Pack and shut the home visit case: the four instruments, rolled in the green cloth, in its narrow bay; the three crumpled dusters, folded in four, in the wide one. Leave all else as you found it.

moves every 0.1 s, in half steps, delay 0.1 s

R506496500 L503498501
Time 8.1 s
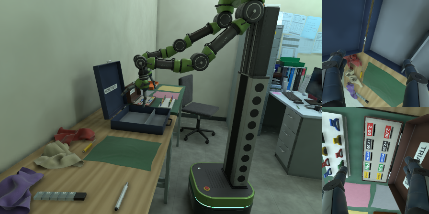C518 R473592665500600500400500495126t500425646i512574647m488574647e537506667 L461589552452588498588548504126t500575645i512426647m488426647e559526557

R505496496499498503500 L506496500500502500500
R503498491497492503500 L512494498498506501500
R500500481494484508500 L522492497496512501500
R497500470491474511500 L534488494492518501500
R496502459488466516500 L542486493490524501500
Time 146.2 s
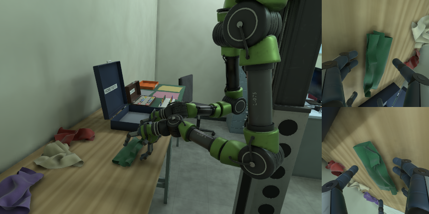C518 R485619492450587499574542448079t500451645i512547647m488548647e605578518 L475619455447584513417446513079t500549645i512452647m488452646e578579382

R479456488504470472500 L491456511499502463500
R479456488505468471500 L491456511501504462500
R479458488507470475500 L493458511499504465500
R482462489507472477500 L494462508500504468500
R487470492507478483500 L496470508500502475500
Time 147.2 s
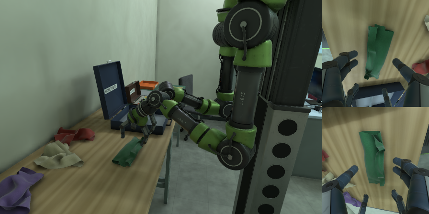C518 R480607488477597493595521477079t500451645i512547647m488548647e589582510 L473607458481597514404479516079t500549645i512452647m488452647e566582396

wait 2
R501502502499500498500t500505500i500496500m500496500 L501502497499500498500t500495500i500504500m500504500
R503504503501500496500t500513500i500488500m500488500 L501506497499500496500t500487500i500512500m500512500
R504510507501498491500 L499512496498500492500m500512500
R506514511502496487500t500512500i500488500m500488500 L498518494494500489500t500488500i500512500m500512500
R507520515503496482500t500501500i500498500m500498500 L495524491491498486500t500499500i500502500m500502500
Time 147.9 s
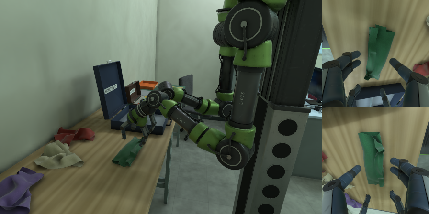C518 R480608489479598493595519477061t500461645i512539647m488540647e588582510 L473608457483598513403481516061t500539645i512460647m488461647e565582397

R508524518504494480500t500509499i500493499m500493499 L494528489491498484500t500494499i500505499m500505499
R509526520504494480500t500503500i500497500m500497500 L494532489490498482500t500497500i500503500m500503500
R510528518504494480500t500505500i500495500m500495500 L494532489490500482500t500495500i500505500m500505500
R507526517503496482500t500504500i500497500m500497500 L496532489491500484500i500505501m500504501
R506526513503496484500t500515496i500488498m500488498 L497530490494500487500t500493499i500505499m500505499
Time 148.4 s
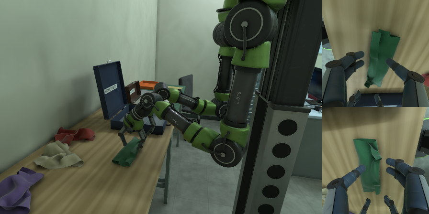C518 R481613492492600495598507481046t500469645i512532646m488532646e584582509 L472614455494600507402493516047t500532645i512467646m488468646e561582400

R505526509t500503500i500497500m500497500 L498528494495500491500t500499500i500502500m500502500
R505526503t500497501i500500501m500500501 L501528497t500494499i500505499m500505499
R503524501i500504501m500504501 L501526497t500502501i500500501m500500501
R502524499 L502526499
R502524499 L502524499
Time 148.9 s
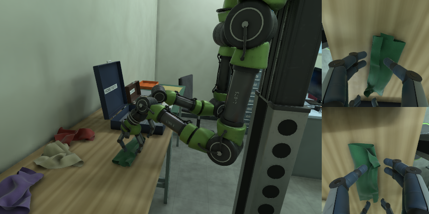C518 R482619494500600496599500483039t500472645i512528647m488528647e583582508 L472620454501600503401500517037t500527645i512473646m488473646e559582402

R502520499 L502522499i500499500m500499500
R502516499 L502516499
R502510499 L502510499
R502506499
hold
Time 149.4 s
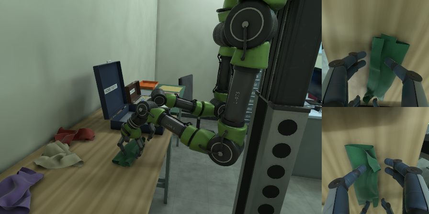C518 R482623494500600496598500483042t500470646i512529647m488529647e584582508 L472625454501600503401500517041t500530646i512471647m488471647e559582401

hold
hold
Rt500504500i500496500m500496500 Lt500496500i500505500m500504500
Rt500505500i500495500m500495500 Lt500495500i500506500m500505500
Rt500505500i500495500m500495500 Lt500495500m500505500
Rt500505500i500495500m500495500 Lt500495500i500506500m500505500
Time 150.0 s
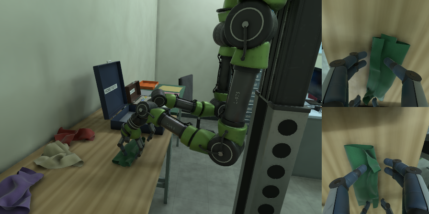C518 R482623494499600496598500483037t500473646i512526647m488527647e584582508 L472625454501600503401500517036t500527646i512474647m488473647e559582401

Rt500505500i500495500m500495500 Lt500495500i500506500m500505500
Rt500505500i500495500m500495500 Lt500495500i500506500m500505500
Rt500505500i500495500m500495500 Lt500495500i500506500m500505500
Rt500505500i500495500m500495500 Lt500495500i500506500m500505500
Rt500505500i500495500m500495500 Lt500495500i500506500m500505500
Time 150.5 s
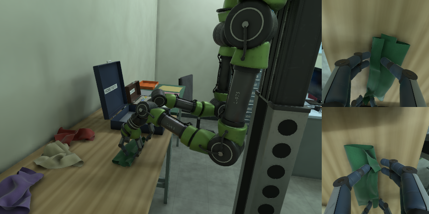C518 R482623494499600496598500483023t500480645i512519647m488520647e584582508 L472625454501600503401500517021t500520646i512482647m488480647e559582401

Rt500505500i500495500m500495500 Lt500495500i500506500m500505500
Rt500505500i500495500m500495500 Lt500495500i500506500m500505500
Rt500505500i500495500m500495500 Lt500495500i500506500m500505500
Rt500505500i500495500m500495500 L502500499t500495500i500506500m500505500
Rt500505500i500495500m500495500 Lt500495500i500505500m500505500
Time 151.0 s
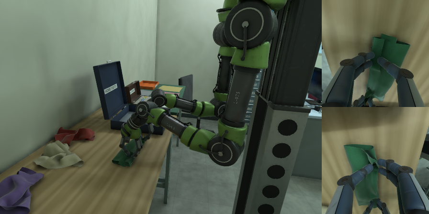C518 R482623494499600496598500483008t500487646i512512647m488513647e584582508 L472625454501600503401500517007t500513646i512491647m488487647e559582401

Rt500505500i500495500m500495500 Lt500495500m500505500
Rt500505500i500495500m500495500 Lt500495500m500506500
Rt500505500i500495500m500495500 Lt500497499i500504499m500503499
Rt500505500i500495500m500495500 Lt500488494i500510495m500510496
Rt500505500i500494500m500494500 Lt500482490i500515492m500514493
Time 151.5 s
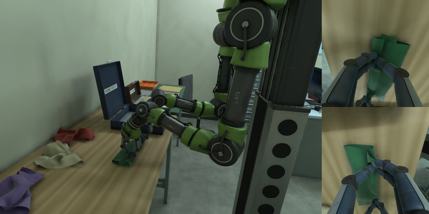C518 R482623494499600496598500483000t500494646i512506647m488506647e584582508 L472625454501600503401500517000t500506646i512495647m488494647e559582401

Rt500507496i500494497m500494497 Lt500476485i500520489m500519490
Rt500520489i500483492m500484492 Lt500484491i500514493m500513494
Rt500530480i500475486m500476486 Lt500491495i500508496m500507497
Rt500532478i500473484m500474485 Lt500498499i500502499m500501499
Lt500503501i500499500m500498500
Ri500474485 Li500499500m500498500
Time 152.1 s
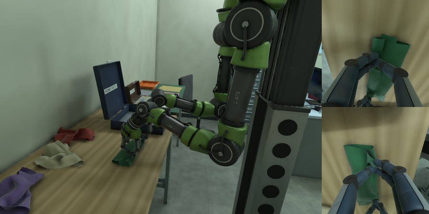C518 R482623494499600496598500483000t500496645i512503647m488503647e584582508 L472625454501600503401500517000t500503643i512498646m488497646e559582401

hold
hold
hold
hold
Rt500530480 Lt500501500
hold
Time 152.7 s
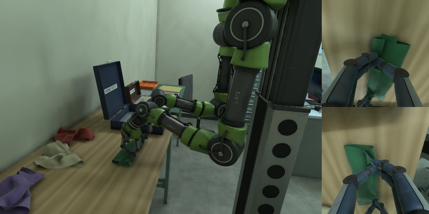C518 R482623494499600496598500483000t500497645i512503647m488502646e584582508 L472625454501600503401500517000t500504644i512496646m488495646e559582401

hold
hold
hold
Lm500501500
hold
